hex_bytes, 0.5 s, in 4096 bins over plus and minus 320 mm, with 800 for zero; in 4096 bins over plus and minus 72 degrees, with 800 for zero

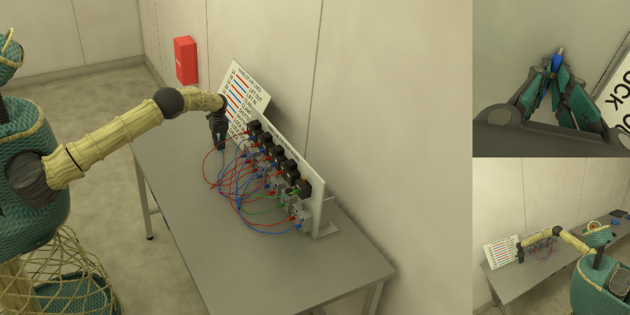R -81 1349 1840, 1 100 0, 91 -1 42, 13. Base. Camera 1368, 0 61 79, 100 0 0

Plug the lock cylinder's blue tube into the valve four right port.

74C7676657FC8008BFFFF800800800
